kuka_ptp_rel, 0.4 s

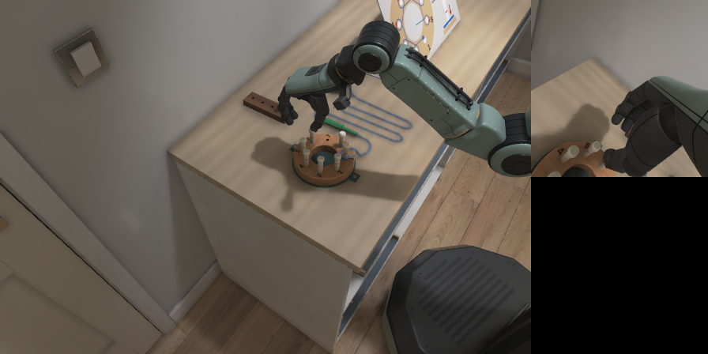R joints -36 12 116 -10 -88 10, 536 314 927, 7 1 -100, 92 38 7, 40, tips 19 27 149, 31 85 150, 8 86 150, -13 48 80. Torso joints 643. Base. Camera 34 712 1539, 54 -30 -79, -58 -81 -9

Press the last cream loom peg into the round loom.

PTP_REL {A1 6.97, A2 7.89, A3 -11.52, A4 1.25, A5 1.92, A6 0.29}
GRIP(39.6)
